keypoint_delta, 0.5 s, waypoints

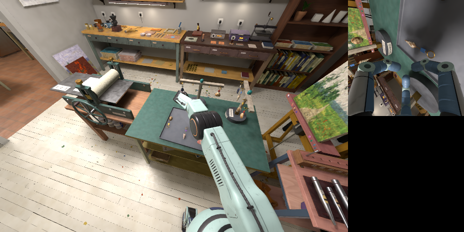R 224 673 597, 73 67 10, -62 60 51, 25, tips 0 -20 132, 18 10 132, -18 10 132. Base. Camera 767, 0 77 64, 100 0 0

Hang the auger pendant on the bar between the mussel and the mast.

R543498506431565456439536493t500500500i500500500m500500500 B500500500
